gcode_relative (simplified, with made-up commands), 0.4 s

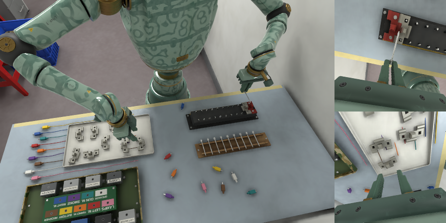R 349 -321 94, 10 24 -96, -93 36 -1, 34. L 352 234 85, 1 1 -100, -26 -96 -1, 8. Base. Camera 699 -335 769, -48 23 -84, 43 90 0

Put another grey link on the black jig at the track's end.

T1 G91 G1 X-7.9 Y-46.7 Z-35.5 A0.1 B-0.1 C-0.5 S34.2
T2 G91 G1 X0.0 Y0.0 Z0.0 A0.0 B0.0 C0.0 S0.0
